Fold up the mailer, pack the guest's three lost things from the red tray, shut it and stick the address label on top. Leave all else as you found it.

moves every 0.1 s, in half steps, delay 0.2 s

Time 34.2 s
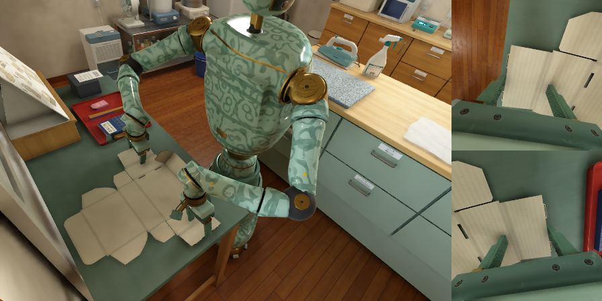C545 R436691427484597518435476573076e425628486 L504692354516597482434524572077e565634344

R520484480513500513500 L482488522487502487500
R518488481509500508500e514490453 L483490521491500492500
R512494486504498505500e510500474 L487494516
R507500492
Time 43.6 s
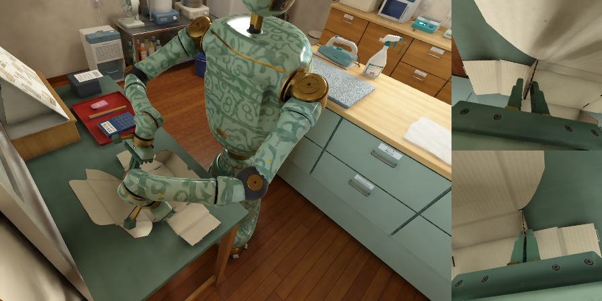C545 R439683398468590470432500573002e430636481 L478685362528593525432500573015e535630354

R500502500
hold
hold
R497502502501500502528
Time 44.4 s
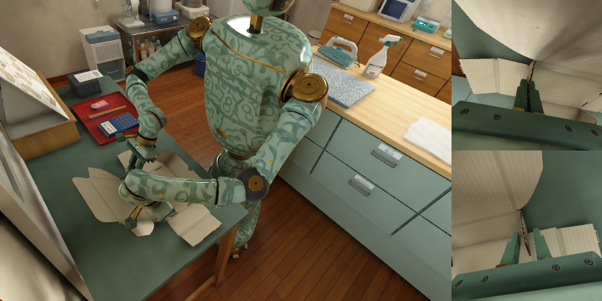C545 R439683398466589468432500573030e430637482 L478685362528593526432500573002e535631354

R522480521510502490500 L511506507474502525500
R536464533516500482500 L517512515459500542500
R542456541523500477500 L521518517448500554500e606566498
R541456539524500476500 L519522518446502555500e602570516
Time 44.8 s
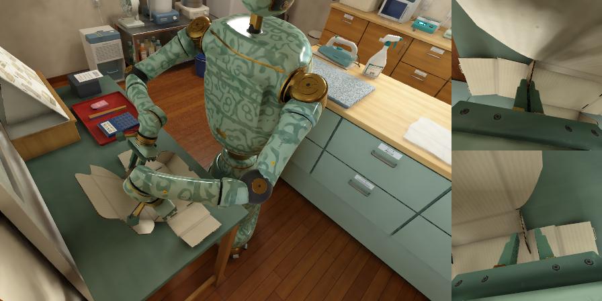C545 R441681400469591471432500574030e430636482 L479685362520596518432500574002e541633352

R534460534523500477500 L517524515450502552500e591560522
R524468524519500482500 L513520513461502541500
R513484513513500490500 L506512508479500522500
hold
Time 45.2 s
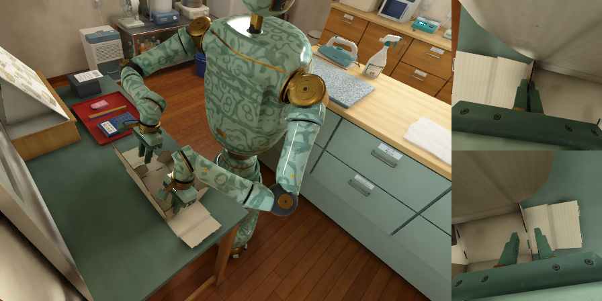C545 R450672408486598487432500573030e426627479 L483689366476595479432500573002e565648354

hold
hold
R507500505502476499508
R511500511504448499522e504514512
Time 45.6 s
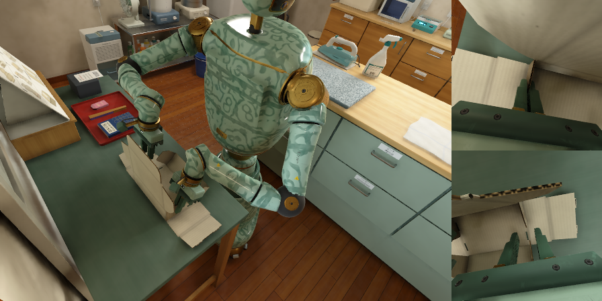C545 R451671409489599490432500573030e425626478 L483690367471592474432499573002e566649355

R516500518509424498500e506518513
R520502522510410500514e506516511
R523502523510404500500e505516509
R524502524512402499506e507514505
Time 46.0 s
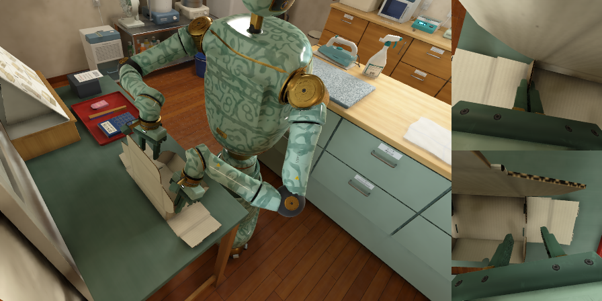C545 R454671411493599491411498546052e426629480 L483690367471592474432499573002e566648355

R523500523512400499500e506512501
R523502523510402500500e507512499
R519508521508416501500e509514498
R516514518507434499500e511518501
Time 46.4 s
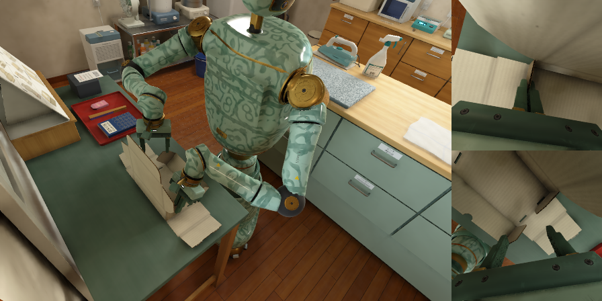C545 R459671417499600496406498467072e428632481 L483690367471592474432499573002e566648355

R513522513504462499500
R509526508
R504524505
R501518502
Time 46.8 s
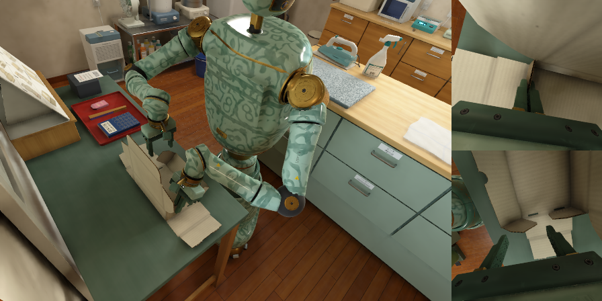C545 R462674420500600500426500432072e430636482 L483690367471592474432499573002e566648355

R493512495
R487512487
R484506482500500500500
R477504480
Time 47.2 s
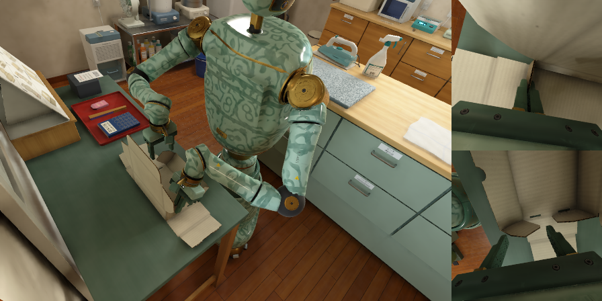C545 R462678420500600500426500432072e431639483 L483690367471592474432499573002e566648355

R474504477 L500502500
R471506477e508508491
R471510477
R474512477
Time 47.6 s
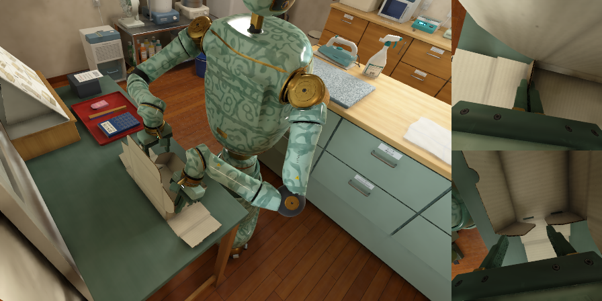C545 R458678415502600501427502432073e432638480 L483690367471592473432499573002e566648355

R478514482
R482514486
R487512490
R491510492
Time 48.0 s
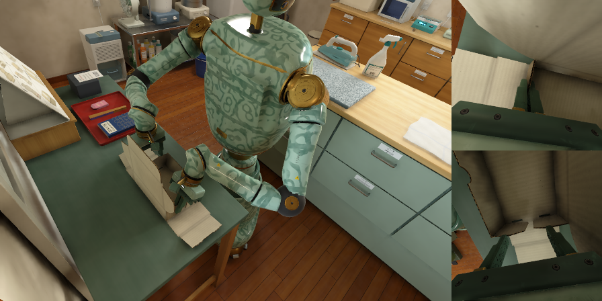C545 R453678411501600500427501432072e432638479 L483690367471592473432499573002e566648355

hold
hold
hold
L500502500499502498528
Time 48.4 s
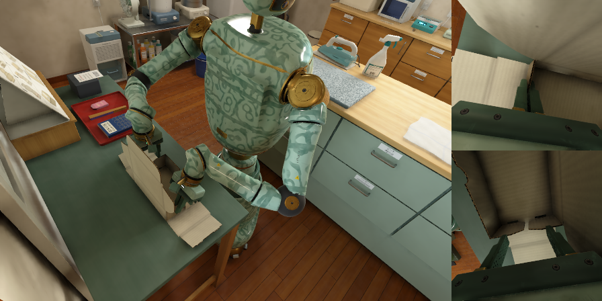C545 R451679410501600500427501432071e433639478 L484690367471592474432499573002e566648355

hold
hold
hold
L502488503
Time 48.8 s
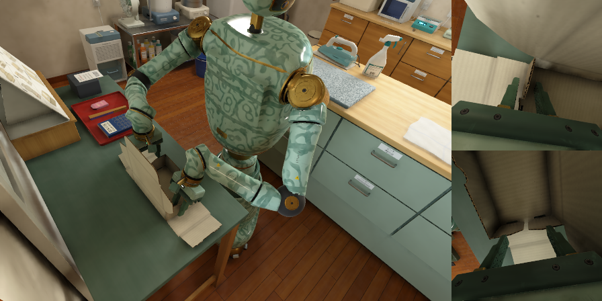C545 R451679410500600500427500432072e433639478 L484690367471592474432500574030e566648355

L509468508
L513452513
L515446516
L519446505
